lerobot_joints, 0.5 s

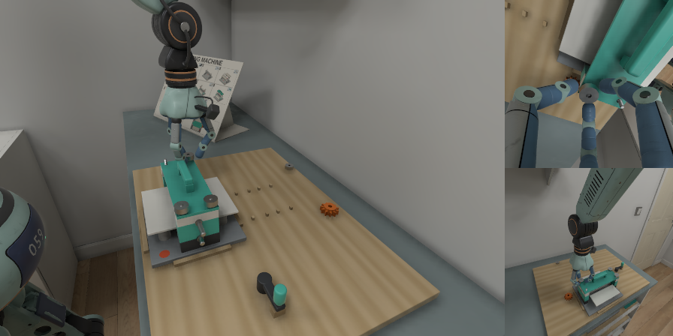R joints -5 20 121 -2 35 -168, 403 36 972, -1 -1 -100, -100 9 1, 30, tips 0 -23 146, 20 12 147, -20 11 147. Torso joints 313. Base. Camera 308 -504 1237, 37 79 -49, 91 -41 3
{"j1.pos": -5.3, "j2.pos": 19.6, "j3.pos": 120.7, "j4.pos": -1.6, "j5.pos": 35.3, "j6.pos": -168.3, "grip.pos": 21, "thumb_x.pos": 0.0, "thumb_y.pos": -23.2, "thumb_z.pos": 146.3, "index_x.pos": 20.3, "index_y.pos": 11.9, "index_z.pos": 147.0, "middle_x.pos": -19.9, "middle_y.pos": 11.3, "middle_z.pos": 146.8, "t1.pos": 312.6, "forward.pos": 0.0, "left.pos": 0.0, "turn_left.pos": 0.0}

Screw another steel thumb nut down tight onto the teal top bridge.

{"j1.pos": -5.2, "j2.pos": 19.5, "j3.pos": 120.8, "j4.pos": -1.2, "j5.pos": 35.4, "j6.pos": -148.8, "grip.pos": 4, "thumb_x.pos": 0.0, "thumb_y.pos": -10.3, "thumb_z.pos": 146.1, "index_x.pos": 11.9, "index_y.pos": 6.8, "index_z.pos": 145.4, "middle_x.pos": -11.6, "middle_y.pos": 6.5, "middle_z.pos": 145.2, "t1.pos": 312.5, "forward.pos": 0.2, "left.pos": 0.0, "turn_left.pos": 0.0}
